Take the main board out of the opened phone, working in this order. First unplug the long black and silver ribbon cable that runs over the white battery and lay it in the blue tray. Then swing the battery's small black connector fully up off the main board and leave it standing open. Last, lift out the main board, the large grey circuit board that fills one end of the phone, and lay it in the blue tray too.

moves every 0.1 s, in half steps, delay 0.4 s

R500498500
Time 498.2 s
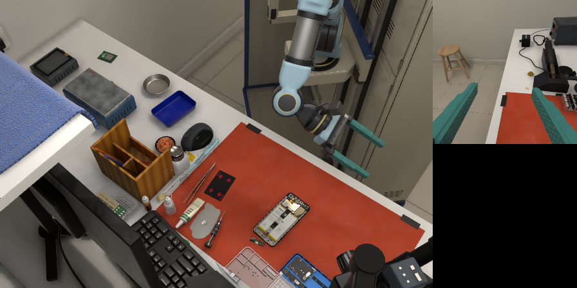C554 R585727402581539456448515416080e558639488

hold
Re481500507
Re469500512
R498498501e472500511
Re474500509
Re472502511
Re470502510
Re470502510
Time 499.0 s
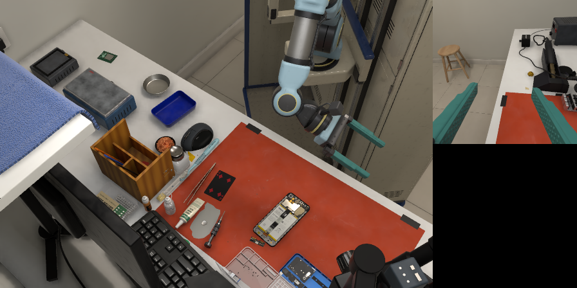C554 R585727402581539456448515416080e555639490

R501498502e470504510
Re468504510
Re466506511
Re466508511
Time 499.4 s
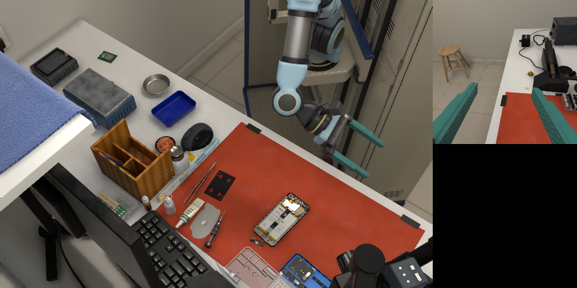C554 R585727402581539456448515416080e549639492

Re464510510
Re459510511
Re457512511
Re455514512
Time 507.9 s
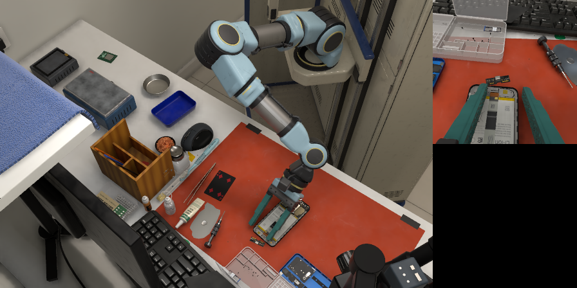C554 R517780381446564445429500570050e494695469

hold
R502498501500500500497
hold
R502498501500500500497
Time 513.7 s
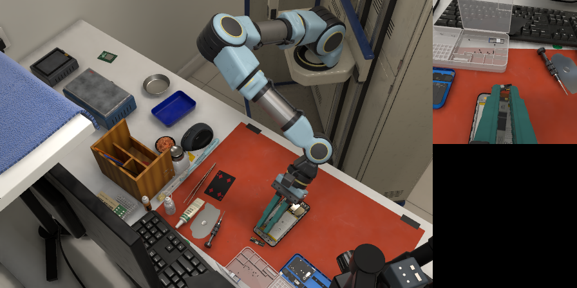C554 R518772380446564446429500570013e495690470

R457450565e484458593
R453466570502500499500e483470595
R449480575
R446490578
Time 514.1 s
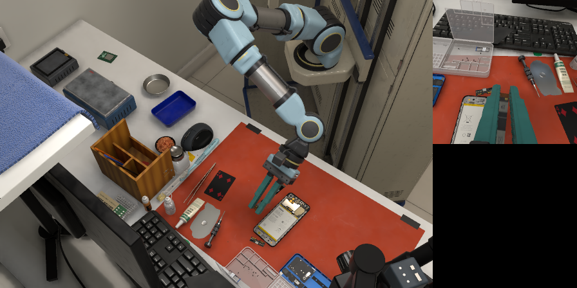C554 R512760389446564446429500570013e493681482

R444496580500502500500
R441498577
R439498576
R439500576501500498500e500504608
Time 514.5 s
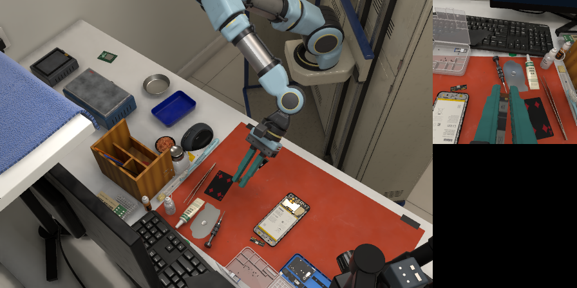C554 R501754405446565446429500570013e490673504

R439500576e506508608
R439498576502502501500e514508604
R442498571e526496591
R459500549500500500500e564438537
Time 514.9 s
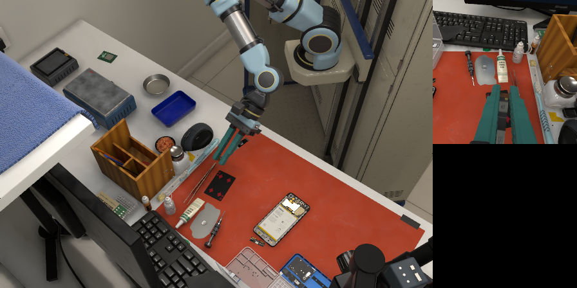C554 R488754422446565447429500571013e489671526

R477502531e599390481
R487500523501502498500e594402462
R487500523e573434469
R485500523e557452475
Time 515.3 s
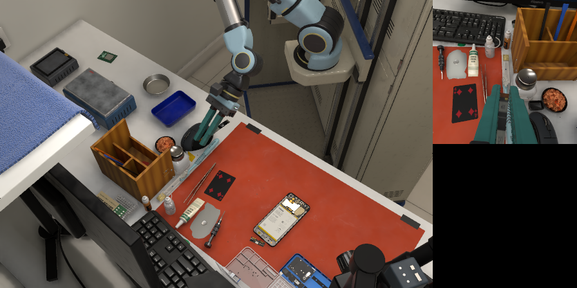C554 R475754438446566447430500571013e492672549

R485500523e548462478
R486500521e541470481
R480502532e546470478
R470504554e557464475
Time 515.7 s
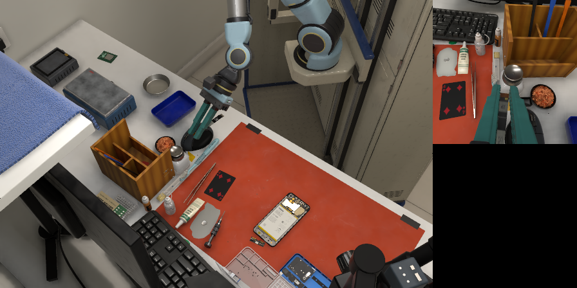C554 R472754443446566447430500572013e511653544

R463508571502500499500e552470478
R466512576e537480486
R472510569e525488493
R480508555500502500500e513494498
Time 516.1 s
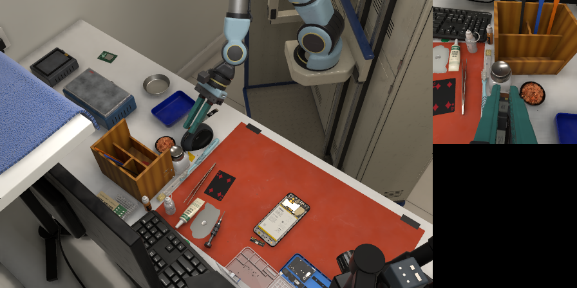C554 R467754450446566447430500571013e521645540

R486506535e506498500
R493502517e502500499
Re501498498
R500498500
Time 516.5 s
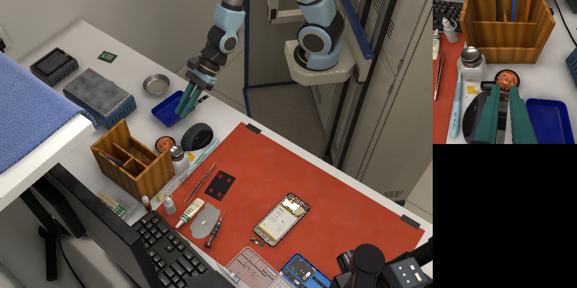C554 R460757466447567448430500571013e529641537

hold
R496500501
R483506510
R466516517e468518518
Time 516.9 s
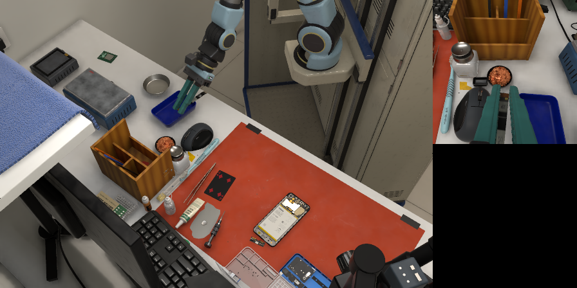C554 R459757469446567448431500572013e530640537

R451526526e451530527
R448536529497498503500e439538532
R455548525492500506500e429548530
R470552516491500510500e429550521
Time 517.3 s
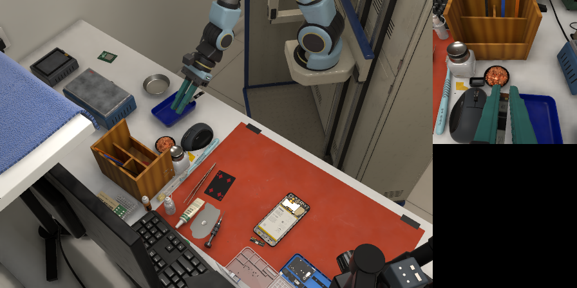C554 R456759470446567448431500572013e528641538

R487544509491500510500e445540503
R497534503494500507500e461528491
R502528501496500505500e469524493
R502524501497502503500e473522499
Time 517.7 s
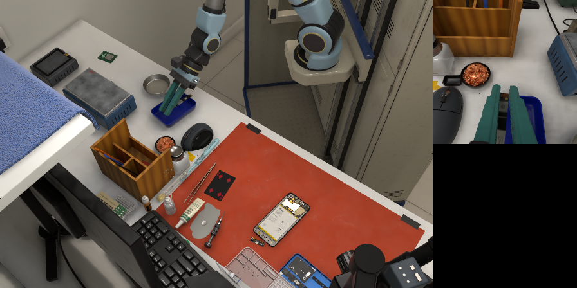C554 R446768476445563446430500572013e515649544

R500518500e481518501
R500512500e487512501
R500508500e492508500
R500506500e494506500
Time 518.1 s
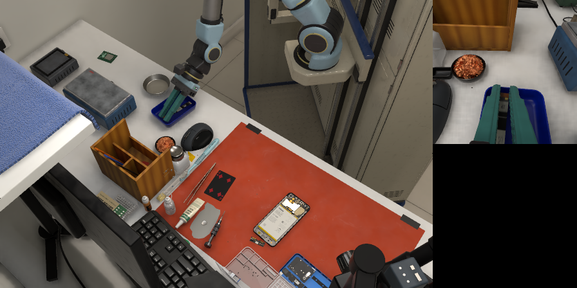C554 R445776476442558443430500571013e505657544

Re496502499
hold
hold
R502498501500498500506
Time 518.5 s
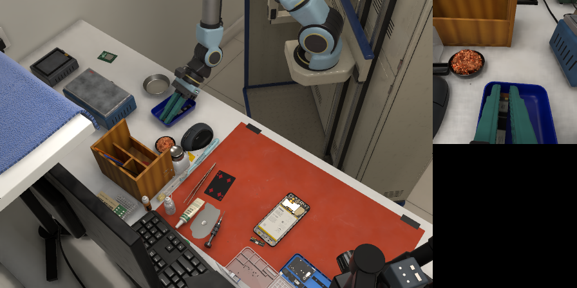C554 R445779476441558443430500572013e502660545

hold
hold
hold
hold
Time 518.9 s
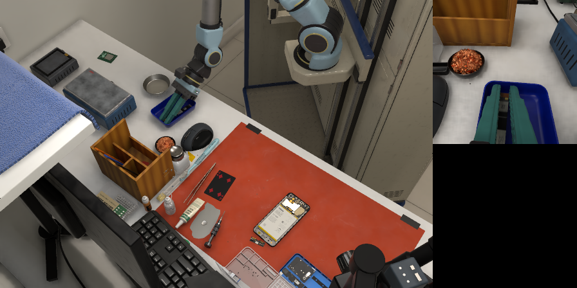C554 R445779476441558443430500572013e501660544

hold
R500488500503500497500
R501472498506500493500
R507446490509500492500
R516426480509500490500
R528420468509500492500
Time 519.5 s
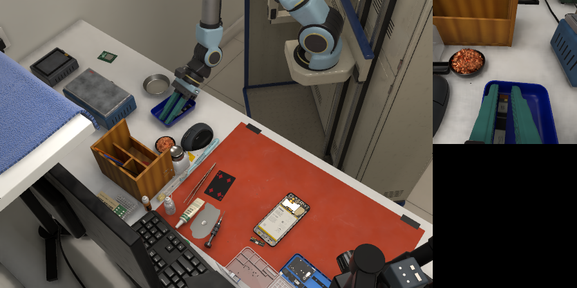C554 R445779476442558443430500571019e503659545

R535428456503500497497
R539444443
R543460431499500502497
R542474420e528484446
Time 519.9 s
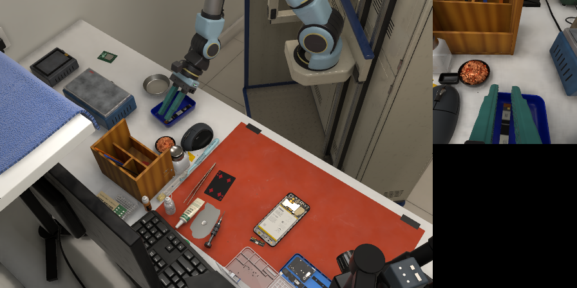C554 R447768474445564446430500571019e514650541

R541486414497500503500e507496454
R544496413e493502459
R550500414498498501500e494504455
R556500420497498503500e503500447
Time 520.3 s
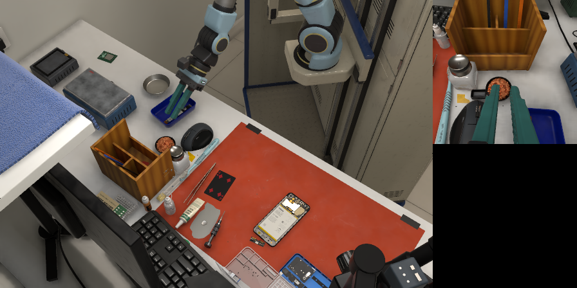C554 R455755461446565447430500571015e528641532

R561498424e512500443
R567498428498500501500
R570498431497500503500
R573498434
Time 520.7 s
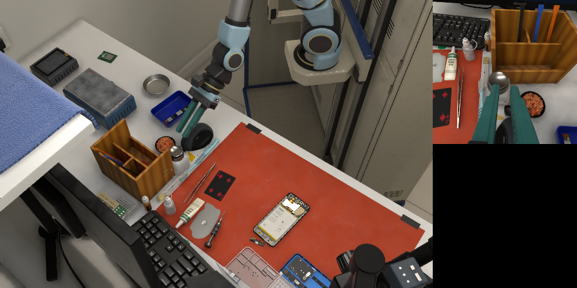C554 R465754442445563446430500571015e528640522

R576498437498500501500
R581498444498500501500
R585498451497500503500
R589498457
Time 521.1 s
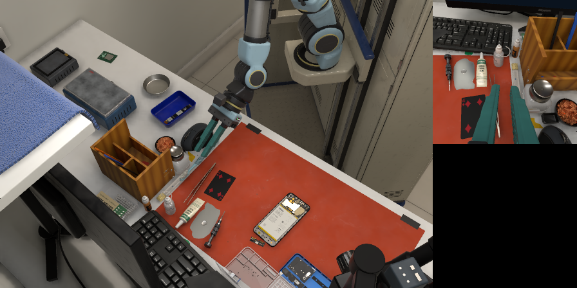C554 R479754426444561444429500571015e531640510

R590500461498498501500
R591504466498498501500
R590510468497500503500
R586522468
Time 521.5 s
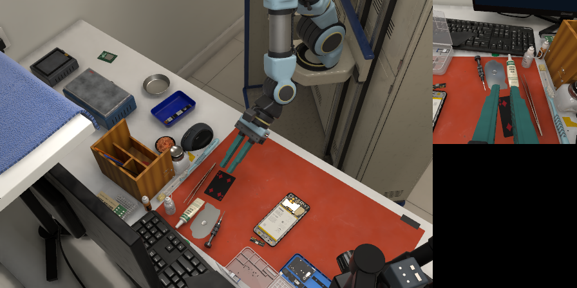C554 R497754413443559443430500571015e535641499

R582534469499500502500
R577546472497500503500
R570554474
R557556477498498501500
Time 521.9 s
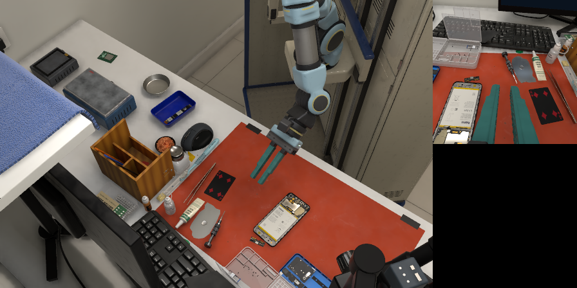C554 R520755404442557442429500571015e538645485

R543554481
R520548487
R504538495
R496522499
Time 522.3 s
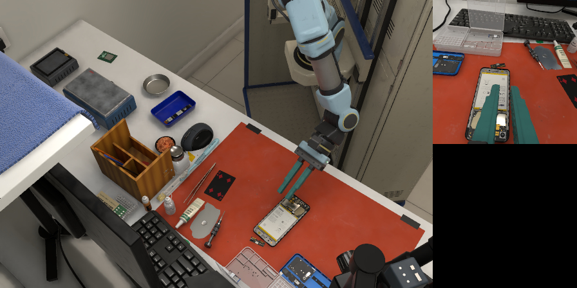C554 R535765398441555441429500571015e538654470

R498506499
hold
hold
R502502501
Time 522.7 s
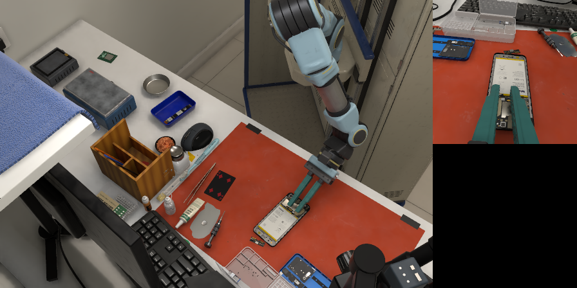C554 R540776395441555440429500570015e537664458

R502504499
R502506499
R502508501
R499508502
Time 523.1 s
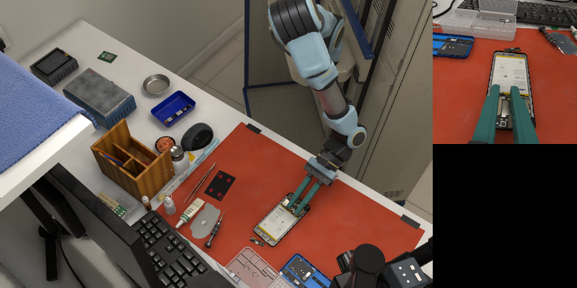C554 R540777395441555440429500570015e537665457

R499506502
hold
R500500500
hold
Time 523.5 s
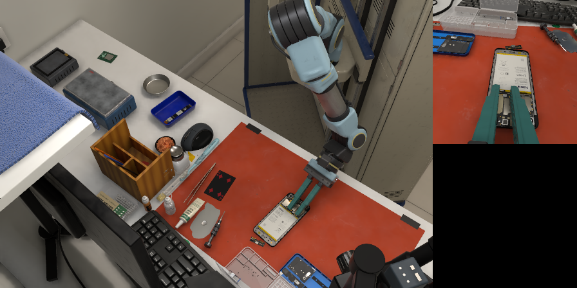C554 R541779395441555440429500570015e537666455

hold
R499500502500500500497
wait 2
R500500500500500500497
hold
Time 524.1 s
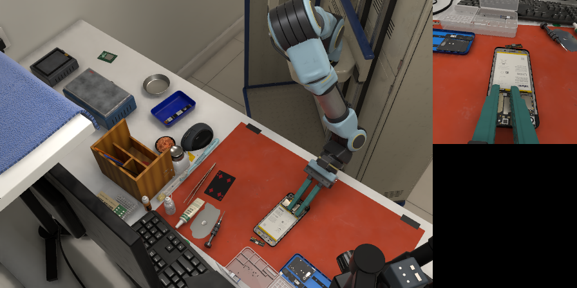C554 R540779395441555440429500570015e537667455

R500500500500500500497
hold
hold
hold
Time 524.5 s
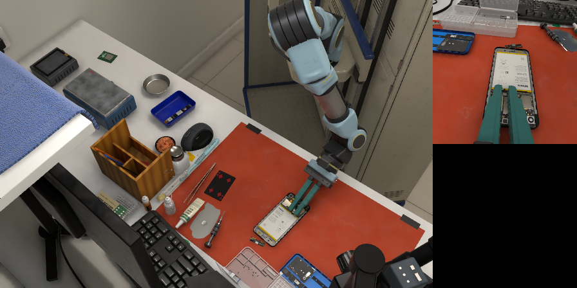C554 R541779395441554440429500570008e537667455

hold
R500498500503500497508
R499496502506500493500
R499496502506500493500
R500496500506500493500
R500496500506500493500
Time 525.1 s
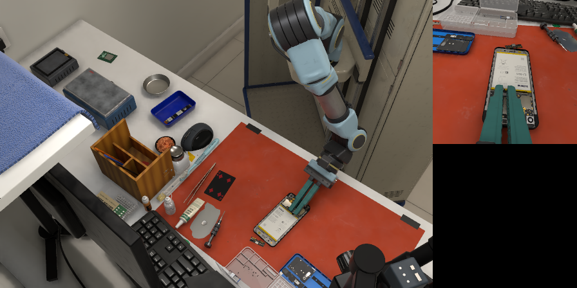C554 R540779395441555440429500570006e537668454

R500496500506500493500
R500496500508500494500
R500496500509500492500
hold
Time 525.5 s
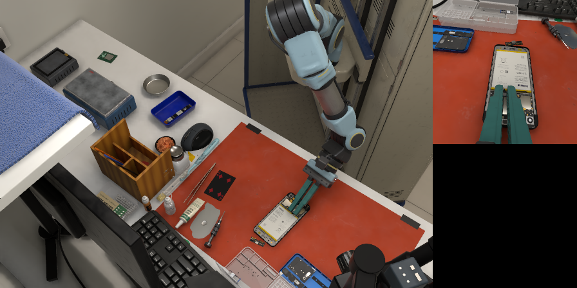C554 R540779395444561443429500570006e536665458

hold
hold
R499498502503500497509
R500496500506500493500
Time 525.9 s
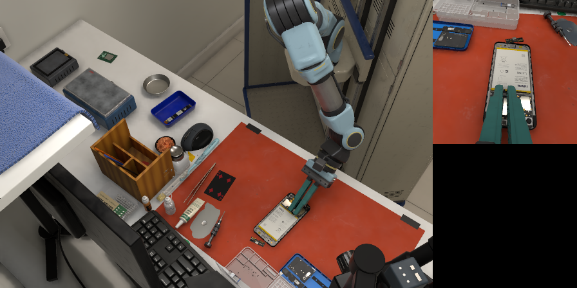C554 R540778395448567447429500570006e535662461

R498496499506500493500
R498496499506498493500
R498496499505500495500
R498496499503500497500
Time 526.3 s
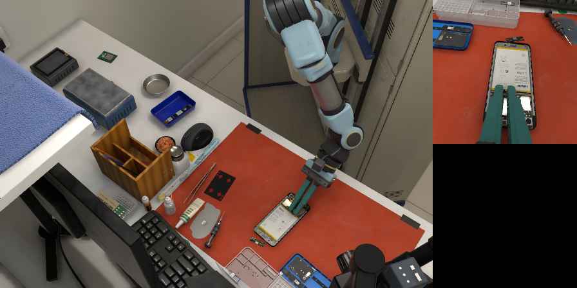C554 R540778395449568448429500570006e534661462

R499496498505500495500
R496496499509500492500
R498498499512500487500
R498498499517500484500
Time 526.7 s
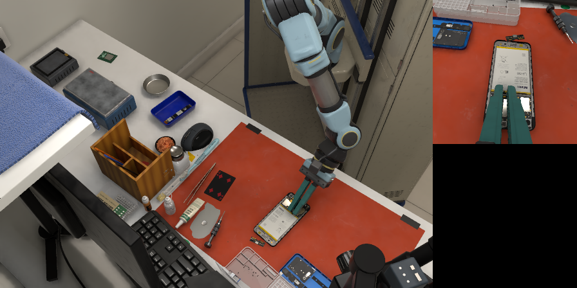C554 R540778394452573451429500570006e533660465

R496500499522500481500e477500516
R497498497521500479500
R501498498513500485500
hold
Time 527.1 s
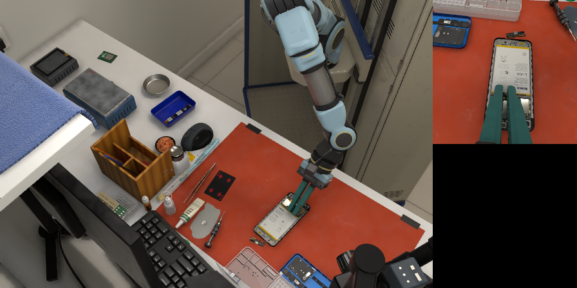C554 R539777394458580457429500570006e532658468

hold
R499498502500500500500
hold
R500498500500500500510
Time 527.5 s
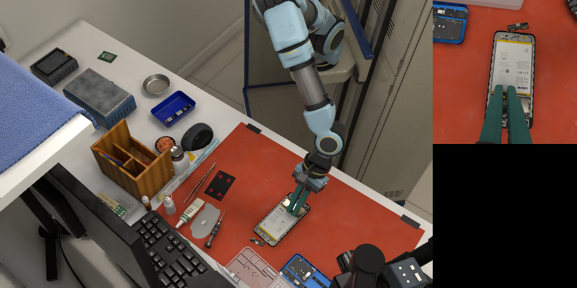C554 R539778393468589467429500570006e527658471

R500498500500500500508
hold
hold
hold
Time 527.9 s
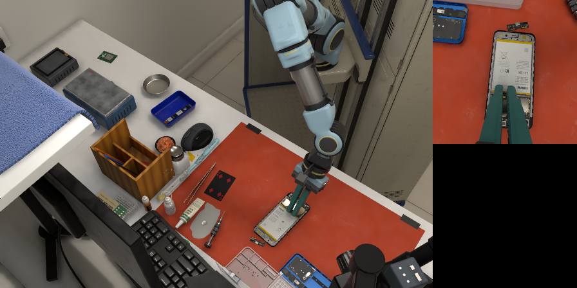C554 R539778393468589468429500570006e527658471

R501492502
R503484505500500500540
R507484512494500507540
R511492520485500515540
R514498525479500521540
R513500527477500523533
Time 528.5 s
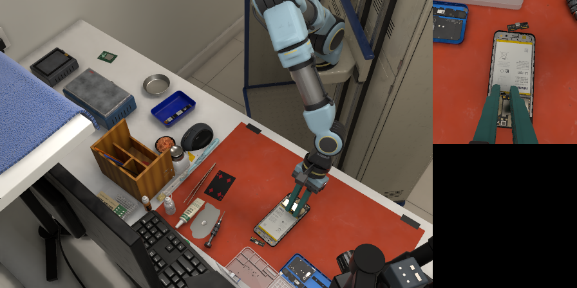C554 R539776394468589468429500570014e528657472

R513500527477500523500
R515500527477500523500
R514502523483500516500
R513506514
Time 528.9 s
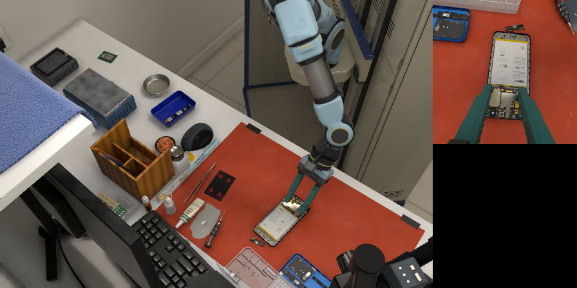C554 R541775397460582459429500570043e533655471

R506510508
R501510504
R499506502
hold
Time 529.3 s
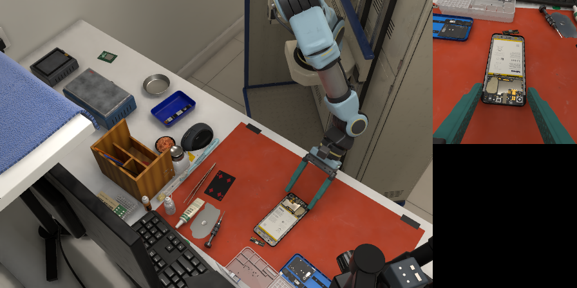C554 R545776403449568447428500570067e539656466

hold
R500498500498500501500
R500500500491502510500
R502500501485502516500
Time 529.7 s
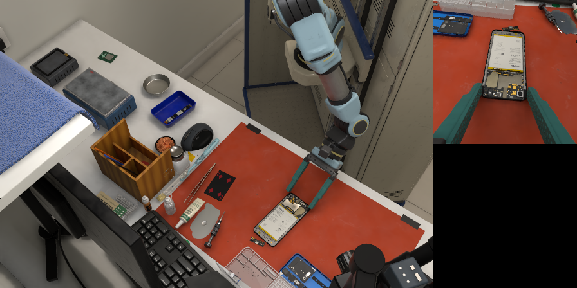C554 R546778404448567447428500570067e539658463

R502500501480500517500
R499500502480500519500
R500500500482500518500
R500502500486500513500
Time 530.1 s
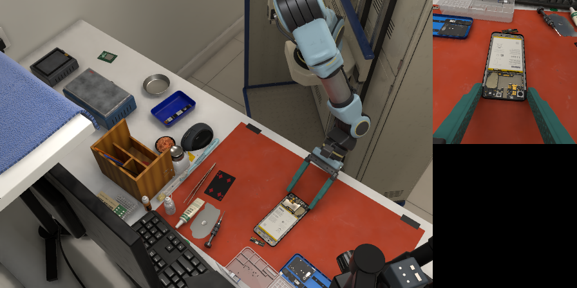C554 R546778404445562445429500570067e540660461

R500502500491500508500
R500504500
R499504502
R499504502
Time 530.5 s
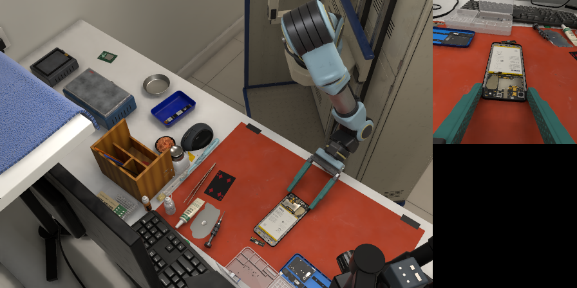C554 R546778403438547437429500570067e544668451

hold
hold
hold
R498498499500500500497
